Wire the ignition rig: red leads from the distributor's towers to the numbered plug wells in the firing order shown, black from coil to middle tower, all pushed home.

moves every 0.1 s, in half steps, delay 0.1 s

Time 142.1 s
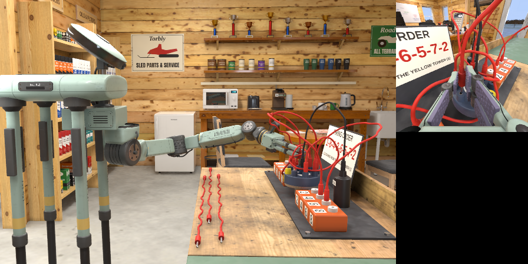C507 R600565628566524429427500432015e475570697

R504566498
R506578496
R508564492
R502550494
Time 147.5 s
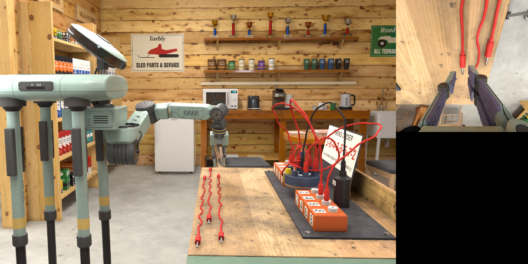C507 R525588690501597526400500505025e439531704

R497560478
R497562480
R500546492
R500526500
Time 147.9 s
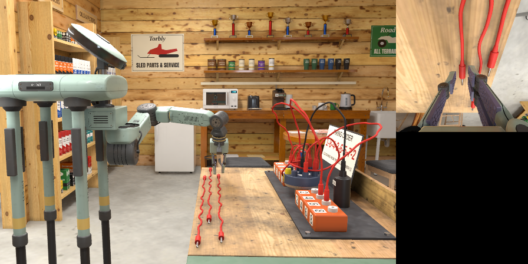C507 R525598687501596527400500505025e441534705

R500520500
hold
hold
hold
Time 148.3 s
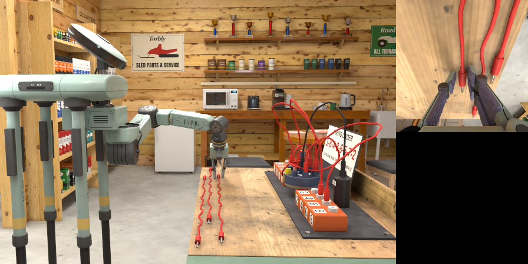C507 R525602686501596527400500505025e441536705

R500500500500500498475
hold
R500500500500500500500
hold
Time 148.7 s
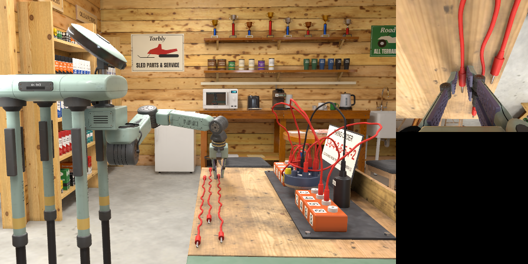C507 R525602686502596526400501505016e441536706

hold
hold
hold
hold
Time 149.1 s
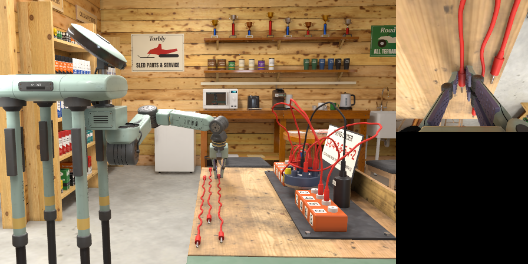C507 R525602686502596526400500505015e441536705

R500486498
R500460496
R504436488502512500500
R505426478504534500500
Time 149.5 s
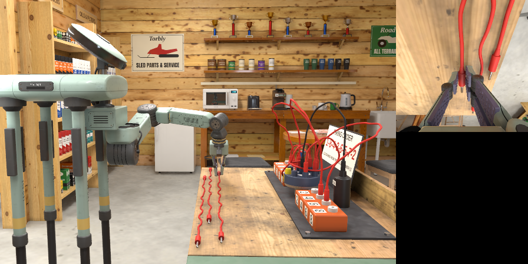C507 R525596686502596527400501505015e441534705

R511428466508554500500
R513436460508564498500
R515446452506570498500
R514454448504570498500
